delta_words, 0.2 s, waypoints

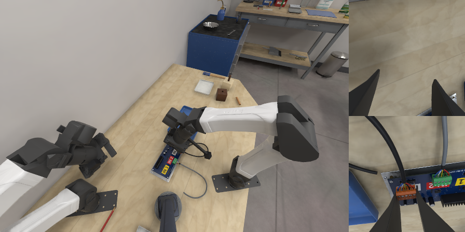R 29 594 306, -33 93 15, -39 1 -92, 25. L -306 511 277, 9 90 43, 75 -35 57, 75. Camera 1442, 0 76 65, 100 0 0

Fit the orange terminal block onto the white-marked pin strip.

R down 3 ccw 1 close 10
